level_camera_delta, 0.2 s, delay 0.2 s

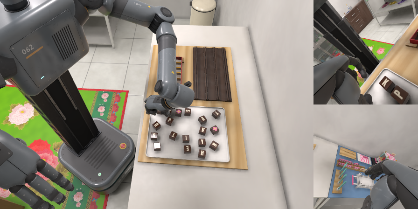R -238 435 130, 0 100 -1, 82 -1 -57, 96, tips 17 -13 122, 29 106 123, 6 107 125, -18 107 121. L -24 813 508, 0 100 1, 91 0 -41, 21, tips 17 -20 108, 26 -72 109, 6 -44 75, -13 -40 66. Camera 890, -3 83 56, 100 3 0

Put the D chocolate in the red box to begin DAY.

R499500499500500500500 L490523452500530499499t500500500i500500500m500500500r500500500
